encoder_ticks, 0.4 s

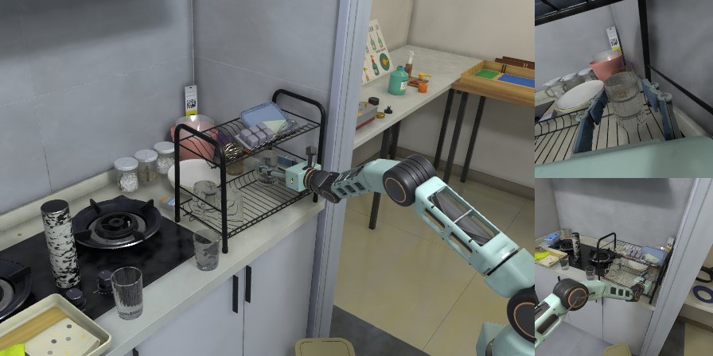R joints 35 65 -19 64 -18 -36 -150, 712 -602 97, 82 -56 -12, -56 -83 1, 74. Torso joints 243. Base. Camera 378 868 860, 20 -86 -48, -97 -25 4
2444,2791,1834,2779,1847,1643,342,74,243,0,0,2048

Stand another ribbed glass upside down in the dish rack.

2418,2679,1824,3023,1873,1516,287,80,243,0,0,2048
